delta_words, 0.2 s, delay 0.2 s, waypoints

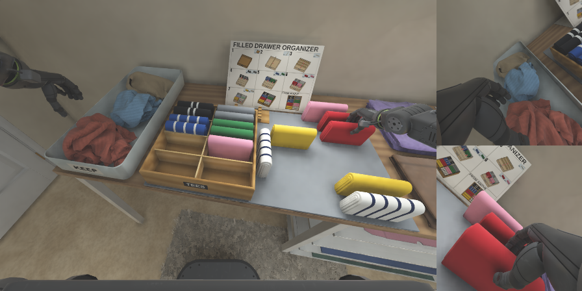R 523 450 469, 3 98 21, 15 -21 97, 39, tips 13 12 105, 18 65 106, 3 63 105, -11 65 103, -23 63 92. L -421 287 389, 0 100 0, 0 0 -100, 63, tips 13 -1 104, 17 -77 105, 3 -77 105, -11 -77 102, -22 -76 91. Base. Head 0 50. Camera 548, 0 77 64, 100 0 0

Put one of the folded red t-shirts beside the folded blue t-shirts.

R right 0 tipaway 1 tipleft 1 close 19t500501499i500495500m500500500r500491500l500492500 L right 0 tipaway 0 close 1t500500500i501500500m500500500r500500500l500498499 B500500500
